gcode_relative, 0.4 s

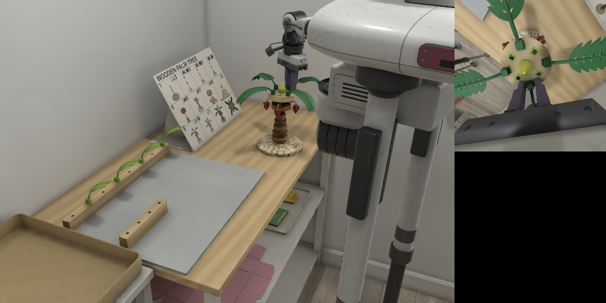R 667 -449 223, 0 1 -100, 93 -36 0, 20. Base. Camera -159 865 774, 57 -68 -46, -76 -64 -1

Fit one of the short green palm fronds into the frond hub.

G91 G1 X2.3 Y9.4 Z28.8 A0.1 B0.1 C-0.5 S19.9
